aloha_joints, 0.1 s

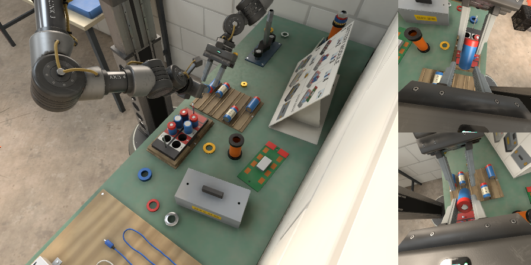R joints 67 36 -108 111 -28 -3 51, 378 -56 992, -11 68 -72, 99 17 0, 31. L joints 57 31 -103 115 -21 -27 61, 370 -2 981, 12 -69 -71, -99 -16 0, 41. Torso joints 945. Base. Camera 894 -529 1708, -43 38 -82, 70 71 -4
[0.993, 0.541, -1.805, 2.009, -0.371, -0.472, 1.071, 0.37, 1.162, 0.629, -1.881, 1.932, -0.492, -0.059, 0.888, 0.28, 0.945, 0.000, 0.000, 0.000]

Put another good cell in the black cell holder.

[1.083, 0.552, -1.826, 1.989, -0.516, -0.447, 1.184, 0.37, 1.240, 0.634, -1.914, 1.972, -0.579, -0.110, 0.956, 0.00, 0.944, 0.000, 0.000, 0.000]
